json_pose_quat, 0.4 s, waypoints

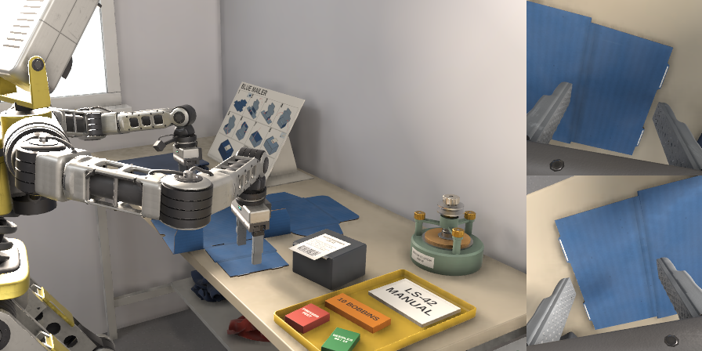R 464 -208 40, 0 9 -100, 1 100 9, 80. L 466 270 41, -1 -9 -100, 0 100 -9, 80. Base. Camera -1 -1356 612, 38 87 -31, 92 -40 0
{"right": {"position": [0.464, -0.208, 0.040], "rotation": [0.001, -0.003, -0.999, -0.046], "gripper": 0.080}, "left": {"position": [0.466, 0.270, 0.041], "rotation": [0.004, 0.000, -0.999, 0.046], "gripper": 0.080}, "base": [0.000, 0.000, 0.000]}

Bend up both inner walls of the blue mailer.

{"right": {"position": [0.466, -0.213, 0.015], "rotation": [0.000, -0.002, -0.999, -0.043]}, "left": {"position": [0.468, 0.276, 0.015], "rotation": [0.001, -0.001, -0.999, 0.045]}}
